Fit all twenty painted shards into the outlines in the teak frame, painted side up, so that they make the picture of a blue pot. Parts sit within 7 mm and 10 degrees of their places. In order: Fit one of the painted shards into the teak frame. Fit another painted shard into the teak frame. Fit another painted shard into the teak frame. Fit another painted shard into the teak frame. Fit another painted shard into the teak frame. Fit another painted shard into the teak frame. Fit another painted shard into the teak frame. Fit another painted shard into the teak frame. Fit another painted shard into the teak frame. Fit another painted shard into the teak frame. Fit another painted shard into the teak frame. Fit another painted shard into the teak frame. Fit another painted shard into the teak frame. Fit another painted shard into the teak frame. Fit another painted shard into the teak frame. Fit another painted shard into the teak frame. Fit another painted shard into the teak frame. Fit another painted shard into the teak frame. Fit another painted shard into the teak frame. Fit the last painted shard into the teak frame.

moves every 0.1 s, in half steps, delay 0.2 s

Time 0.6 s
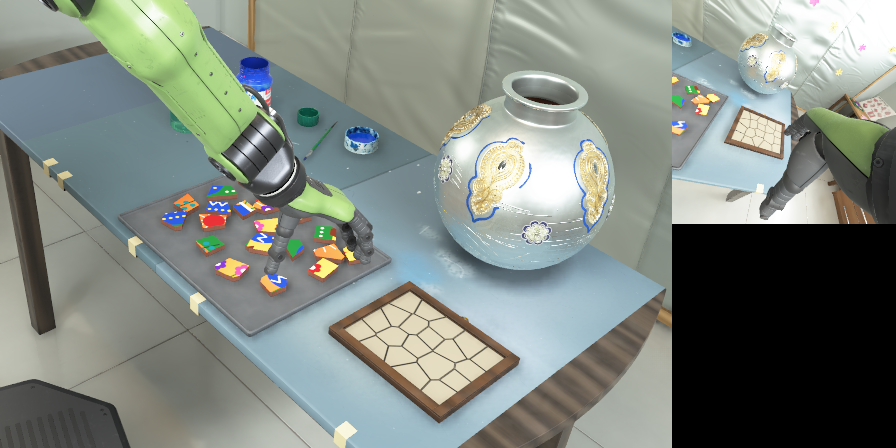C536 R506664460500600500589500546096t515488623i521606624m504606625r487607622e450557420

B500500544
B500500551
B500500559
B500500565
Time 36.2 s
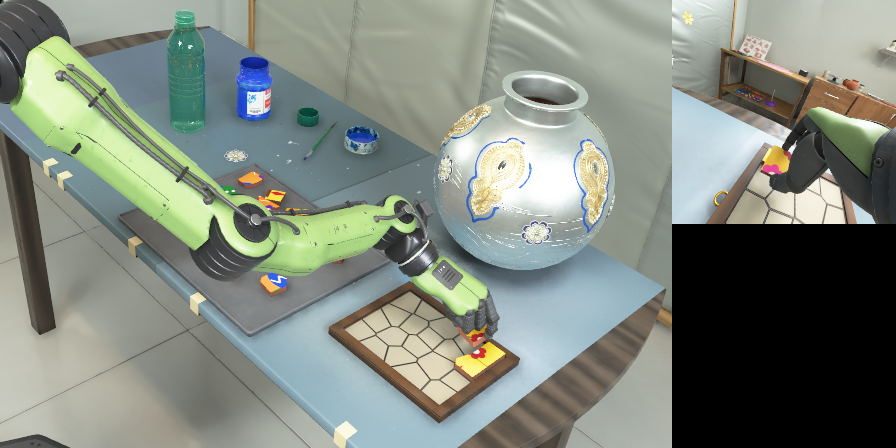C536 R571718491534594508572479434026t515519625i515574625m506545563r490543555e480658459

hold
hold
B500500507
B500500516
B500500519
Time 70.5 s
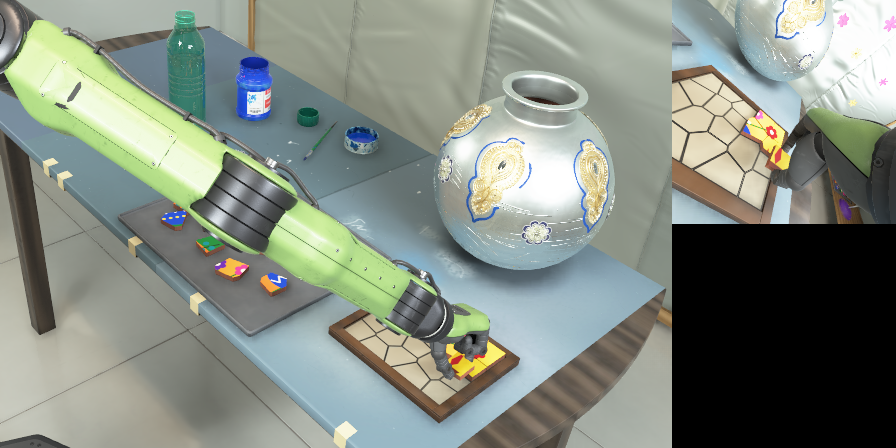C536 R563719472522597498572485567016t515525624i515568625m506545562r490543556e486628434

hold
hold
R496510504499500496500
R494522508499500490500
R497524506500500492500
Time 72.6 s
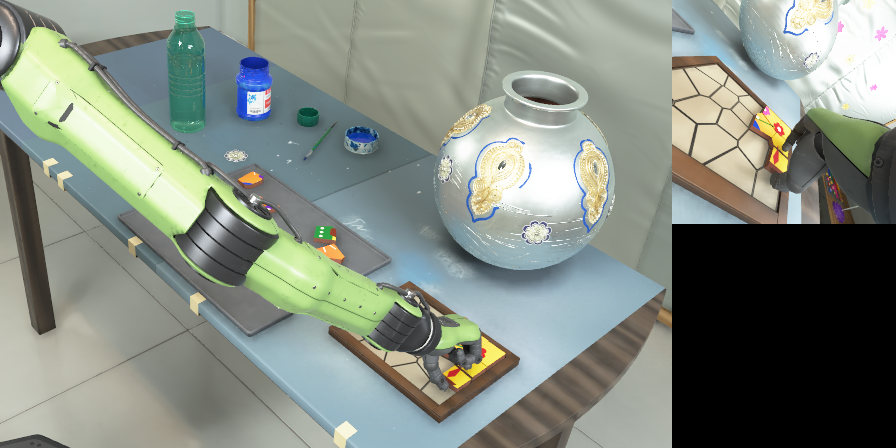C536 R563726473529596498572479566023t515520624i515574625m506543569r490542560e481638433

R496490496497500503500m500501503r500499503
R499480499497500506500
R496470507489500506500t500492500i500508500
R490462524476500501500t500490500i500510500
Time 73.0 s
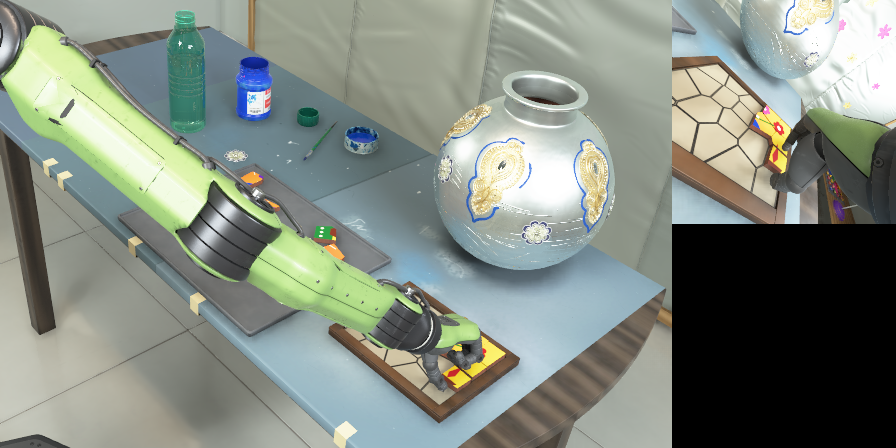C536 R562725472528596497572481567024t515520624i515574625m506543573r490541565e482636432

R479466541472502494500
R466480548479508487500
R456492547494520486500
R452500542517534489500
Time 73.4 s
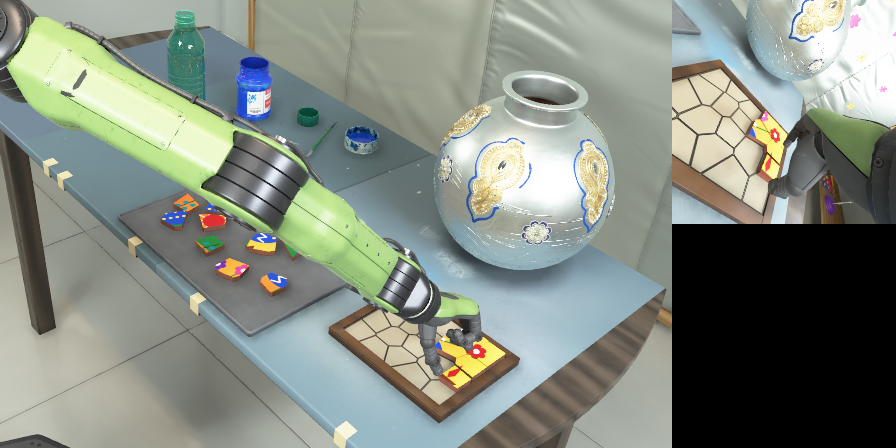C536 R560718476528595483572491568037t514511624i515583625m506544574r490540566e489620438

R453506538533546493500
R459512538540552497500
R467516535537548500500
R477516531527538501500
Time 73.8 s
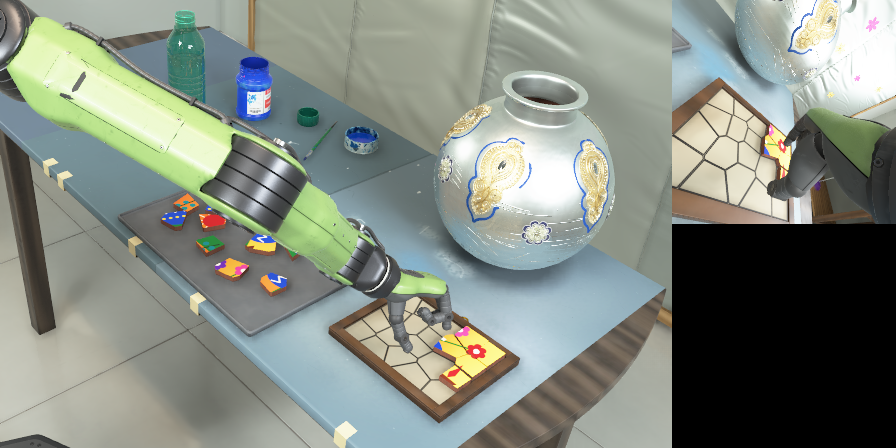C536 R550717485531594484585480548039t514510624i515584625m506544574r490540566e487625435

R486510520517526500500
R493504510508512500500
hold
R500500500500500500500
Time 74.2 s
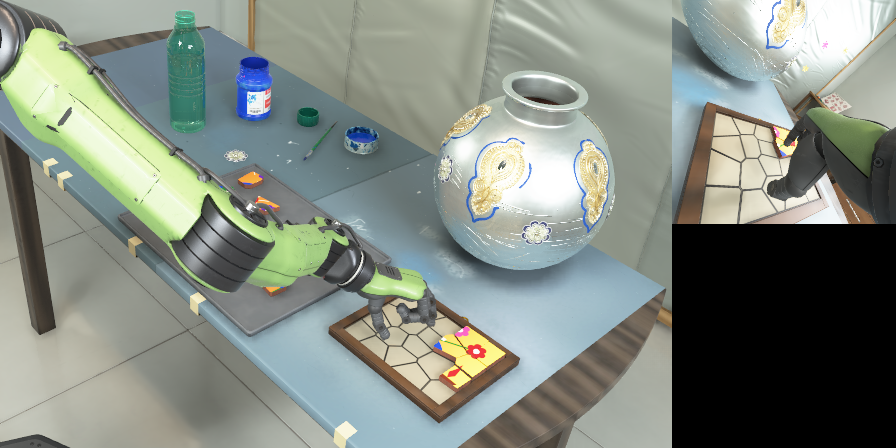C536 R545721492527596496595473516039t514510624i515584625m506544574r490540566e480642433

hold
R503496503501504499500t501506500i500495500
R507490513501516496500
R514484525504530496500t500506500i500495500
R521480538506544497500t500504500i500495500
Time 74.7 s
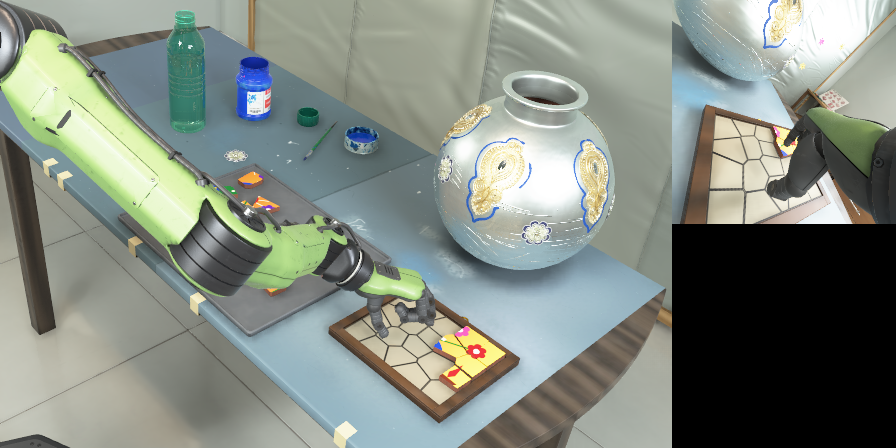C536 R545720493528596496595473514038t515511624i515583625m506544574r490540566e479643433

R525480545507554504500t500503500i500495500
R525488548507556513500t500503500i500495500
R527496544507552518500t500503500i500495500
R528506540508548523500t500504500i500495500
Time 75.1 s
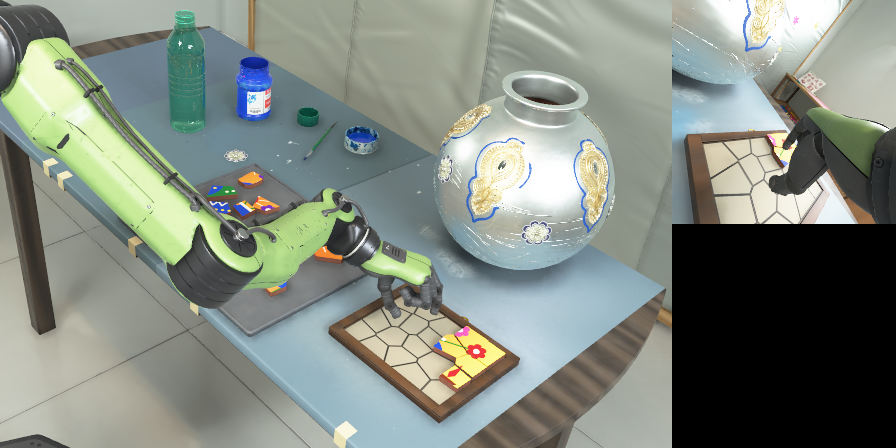C536 R549717500526596492595473484028t515517624i515576625m506544574r490540566e476657445

R525510534510540521500t500504500i500495500
R517508525508528517500t500504500i500495500
R508504514504516510500t500504500i500495500
R503500506501506504500t500504500i500495500
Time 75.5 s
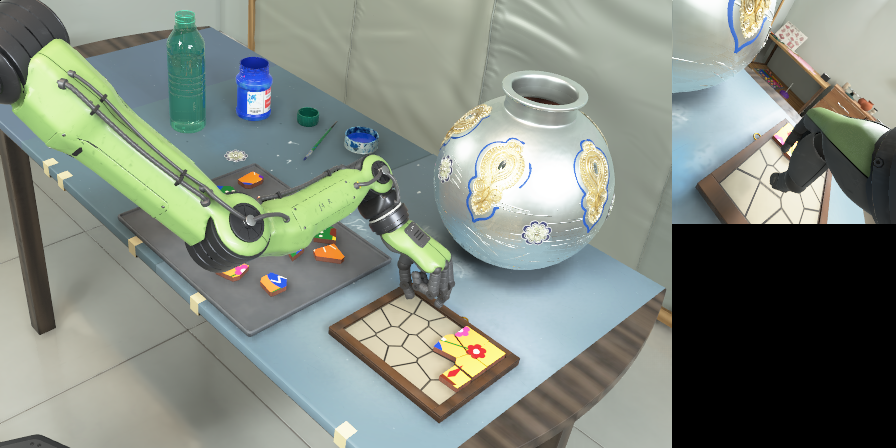C536 R553719509507599491586490450021t515521624i515570625m506544574r490540566e477664471

Rt500504500i500495500
R499500499500500500500t500504500i500495500
Rt500504500i501495500
R500500500t500504500i501495500
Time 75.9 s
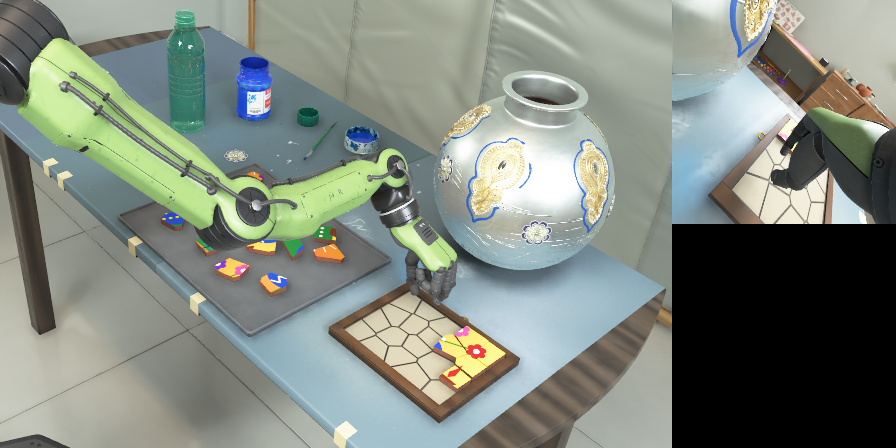C536 R554719511501600493583495444012t515526624i515564625m506544574r490540566e478662478

Rt500504500i501495500 B500500491
Rt500504500i500496500 B500500474
R500500497t500505500 B500500455
R501500496t500505500 B500500443
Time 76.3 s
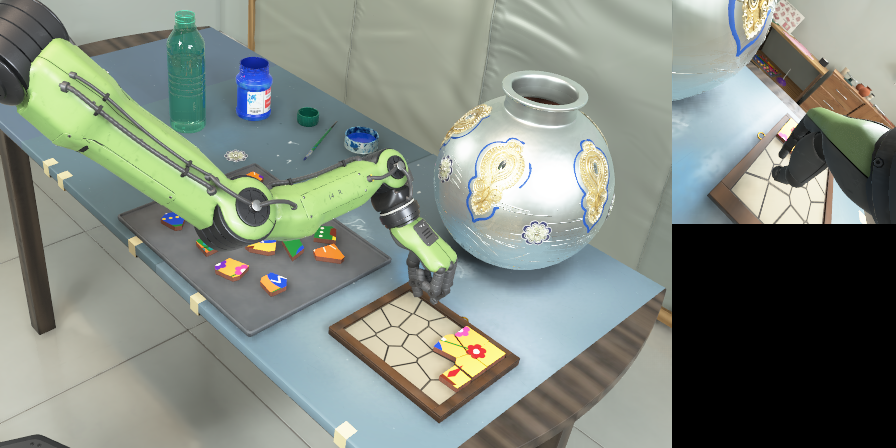C536 R554719510501600493582495444006t515530624i516558626m506544574r490540566e478662477

R501500496t500505500 B500500440
Rt500502499i501497499 B500500444
Rt500506498i501493498m500500498r500500499 B500500456
Rt500501500i500501500m499500500r500500501 B500500474
